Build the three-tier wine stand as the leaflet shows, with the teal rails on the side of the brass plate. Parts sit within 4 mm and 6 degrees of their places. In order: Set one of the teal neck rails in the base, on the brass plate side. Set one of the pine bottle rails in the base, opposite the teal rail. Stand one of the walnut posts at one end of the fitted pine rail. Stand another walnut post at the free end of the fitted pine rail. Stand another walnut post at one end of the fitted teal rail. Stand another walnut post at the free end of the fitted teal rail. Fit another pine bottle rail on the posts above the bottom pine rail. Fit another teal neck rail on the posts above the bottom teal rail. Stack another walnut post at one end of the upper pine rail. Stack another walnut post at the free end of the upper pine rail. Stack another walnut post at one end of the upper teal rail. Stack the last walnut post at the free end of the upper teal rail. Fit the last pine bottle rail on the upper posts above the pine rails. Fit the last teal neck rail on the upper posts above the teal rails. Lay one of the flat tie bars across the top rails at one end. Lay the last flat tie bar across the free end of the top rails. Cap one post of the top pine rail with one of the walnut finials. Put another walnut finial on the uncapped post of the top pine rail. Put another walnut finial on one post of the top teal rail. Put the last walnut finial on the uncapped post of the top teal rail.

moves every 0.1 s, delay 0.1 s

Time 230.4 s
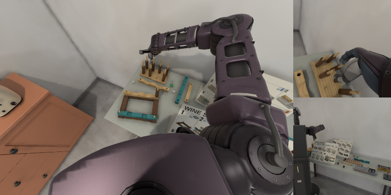C563 R511619380500600500490500600038t512514604i520565605m506565605r492534555l482533550e565545321

R499507499500501500500
R500503499
hold
hold
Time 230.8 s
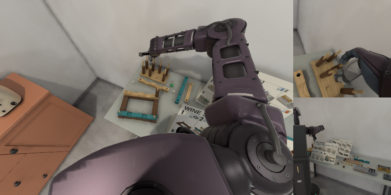C563 R511622380500600500492500600038t512514604i520565605m506565605r492534555l482533550e563547322

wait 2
R499506498
R499513497
R498522497
R499527498t500501500
